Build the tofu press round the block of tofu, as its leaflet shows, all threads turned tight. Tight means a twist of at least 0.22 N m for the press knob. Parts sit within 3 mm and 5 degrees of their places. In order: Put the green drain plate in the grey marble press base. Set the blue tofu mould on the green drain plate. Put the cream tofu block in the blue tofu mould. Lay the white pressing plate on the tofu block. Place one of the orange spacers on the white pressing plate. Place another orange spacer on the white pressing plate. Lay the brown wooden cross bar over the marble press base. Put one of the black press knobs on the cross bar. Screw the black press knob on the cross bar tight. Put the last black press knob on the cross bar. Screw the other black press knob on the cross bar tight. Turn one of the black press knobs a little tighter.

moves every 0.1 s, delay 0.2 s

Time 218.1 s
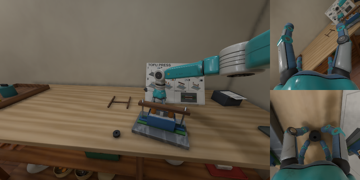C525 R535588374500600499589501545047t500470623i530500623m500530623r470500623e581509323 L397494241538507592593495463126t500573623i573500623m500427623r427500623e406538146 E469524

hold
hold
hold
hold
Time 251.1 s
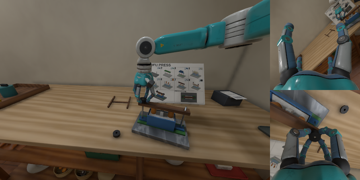C525 R507554339500600500426500567030t500478624i522500624m500521624r477500624e578488331 L397494241538507592593495463126t500573623i573500623m500427623r427500623e406538146 E469524

R501500499500557500500t500508496i488500494m500488494r513500494
R501500499500557501500t500513494i480500491m500481490r520500491
R501499499500558501500t500512495i482500492m500482491r518500492
R500498499500557500500t500513494i481500491m500481490r519500491
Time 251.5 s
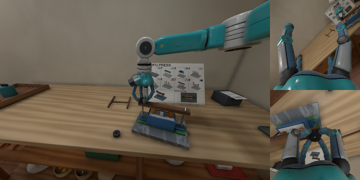C525 R507554339499600500512500599027t500479623i521500623m500520623r479500623e579490330 L397494241538507592593495463126t500573623i573500623m500427623r427500623e406538146 E469524

R500498499500557500500t500509496i486500494m500486494r514500494
R500499499501557500500
R500499499501557501500
R500499499501558501500
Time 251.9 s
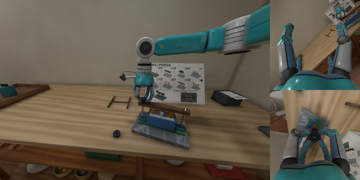C525 R507554339500600500577500564027t500479623i521500623m500520623r479500623e579493329 L397494241538507592593495463126t500573623i573500623m500427623r427500623e406538146 E469524

R500499499500558500500
R500499499500557500500
R500499499500557501500t500510495i484500492m500484492r516500492
R500499499501557501500t500509496i486500494m500486494r514500494e499511497
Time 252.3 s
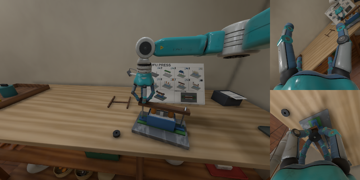C525 R507554339501600500598499482027t500479623i521500623m500520623r479500623e579496329 L397494241538507592593495463126t500573623i573500623m500427623r427500623e406538146 E469524

R500499500501558500500
R500499500500557500500i485500493m500485493r515500493
R500499500500557500500i486500494m500486494r514500494
R500499500500557500500
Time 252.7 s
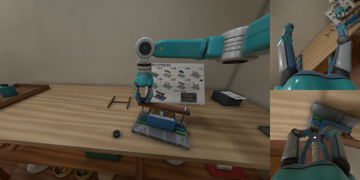C525 R507554339500600500551500414027t500479623i521500623m500520623r479500623e579500328 L397494241538507592593495463126t500573623i573500623m500427623r427500623e406538146 E469524

R501499500501557500500
R501499500501557500500
R501499500500557500500t500510496i485500494m500485493r515500494
R501499500500557501500t500509496i486500494m500486494r514500494
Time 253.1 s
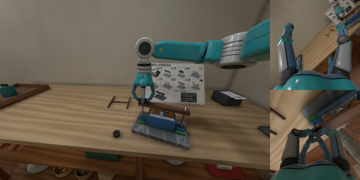C525 R507554339500600500467500406027t500479623i521500623m500520623r479500623e578504326 L397494241538507592593495463126t500573623i573500623m500427623r427500623e406538146 E469524

R501499500501554500500
R501499500500534500500t500510496i485500493m500485493r515500493
R501499500500512500500t500511495i483500492m500483492r517500492
Rt500509496i486500494m500486493r514500494
